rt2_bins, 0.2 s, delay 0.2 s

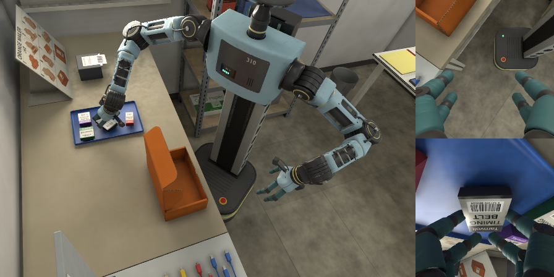R 394 -470 779, -3 -47 -88, 100 -6 0, 51, tips 19 -33 130, 19 34 131, -19 12 126, -19 -13 126. L 328 301 928, -1 -42 -91, -100 0 0, 87, tips 19 51 132, 19 -52 131, -19 -52 131, -19 52 131. Base. Camera 924 293 1794, -57 -26 -78, -55 83 13

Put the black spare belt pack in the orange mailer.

0 128 128 136 128 128 128 173 128 126 129 128 131 129 128 130 129 128 126 129 128 128 128 128 128 128 56 128 128 128 128 128 128 128 128 128 128 128 128 128 128 128
